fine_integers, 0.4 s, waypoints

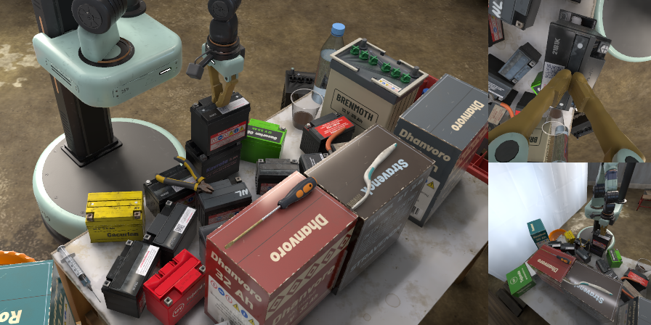R 287 123 222, 0 0 -100, -99 15 0, 0. Camera 898 -480 915, -46 52 -72, 70 71 7
28666,12299,22201,-20510,23758,-57,0

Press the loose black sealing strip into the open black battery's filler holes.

28709,12346,27742,-20548,23770,16,4000
